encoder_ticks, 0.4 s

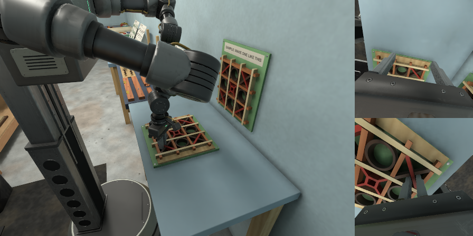R joints 70 12 -117 110 -67 -30 42, 349 -106 36, 0 0 -100, -57 -82 0, 13. L joints 87 24 -115 118 -68 -15 102, 419 170 142, 0 0 -100, 98 17 0, 90. Torso joints 866. Base. Camera 335 -702 563, 11 83 -55, 99 -16 -3
2844,2184,716,3302,1288,1712,2526,13,3037,2315,745,3391,1274,1881,3212,90,866,0,0,2048

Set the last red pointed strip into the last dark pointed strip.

2860,2180,711,3317,1286,1720,2545,13,3037,2316,745,3391,1274,1881,3211,90,866,0,0,2048
